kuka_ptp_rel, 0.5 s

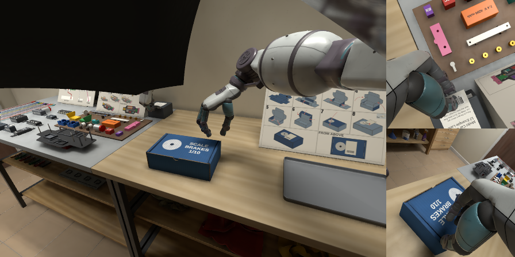R joints 85 36 -84 79 115 -74 -77, 689 -90 979, -2 1 -100, -39 92 2, 31, tips 21 32 153, 30 83 154, 6 84 154. L joints 87 22 -82 32 70 -76 -161, 962 387 945, 68 20 -71, 72 -1 69, 0, tips 22 -48 153, 30 -66 155, 6 -66 154. Torso joints 550. Base. Camera 116 -264 1279, 82 38 -43, 40 -92 -4

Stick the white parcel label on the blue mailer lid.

R: PTP_REL {A1 -0.19, A2 -0.12, A3 -0.06, A4 -0.25, A5 0.04, A6 -0.01, A7 -0.14}
R: GRIP(31.2)
L: PTP_REL {A1 3.11, A2 0.33, A3 -0.95, A4 0.57, A5 1.47, A6 -2.79, A7 -0.31}
